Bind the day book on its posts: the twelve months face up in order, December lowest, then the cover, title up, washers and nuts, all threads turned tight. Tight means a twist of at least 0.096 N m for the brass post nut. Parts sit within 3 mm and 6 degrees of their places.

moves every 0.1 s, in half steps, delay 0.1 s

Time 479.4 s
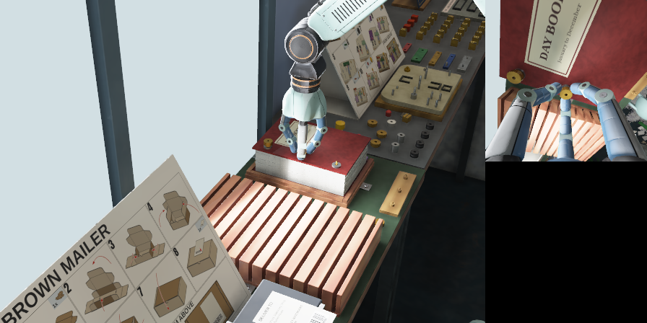C534 R530697555500600499581500441016t500484648i514509647m486507648e590578529

hold
R500500500500508500500
R500498500500546500500
R500498500500588500500
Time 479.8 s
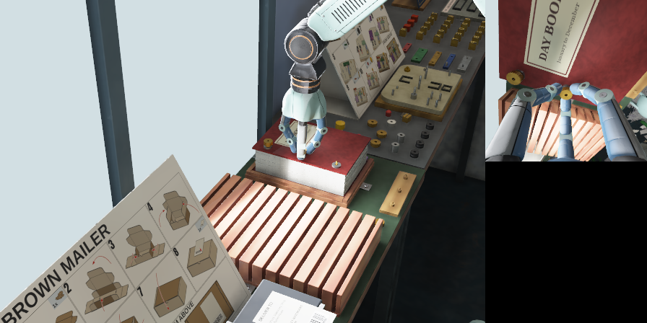C534 R530697555500600499577499436015t500485647i513508647m487508647e590578529

R500500500500606500500
R500500500500608500500t500508496i490495495m509494495
R500498500500610500500t500509496i489494494m510493494
R501498499500610500500i488494494
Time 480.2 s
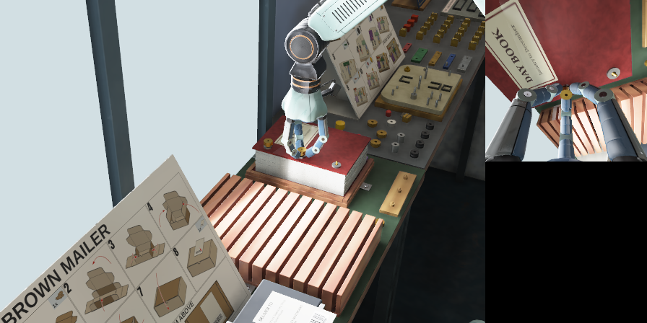C534 R530697555499600499508499400015t500485647i514507647m487508647e590578529

R501500499500608500500
R500498500500608500500m510493494
R500498500499610499500
R500498500499610499500
